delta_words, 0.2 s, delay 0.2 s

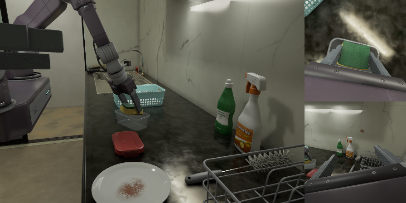R -149 23 306, 84 7 54, 53 -29 -80, 110. L -81 290 886, 31 89 33, 73 0 -69, 75. Camera 377, 0 29 96, 100 -2 0

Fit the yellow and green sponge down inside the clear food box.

R right 1 tipaway 0 L down 46 tipaway 0 close 1
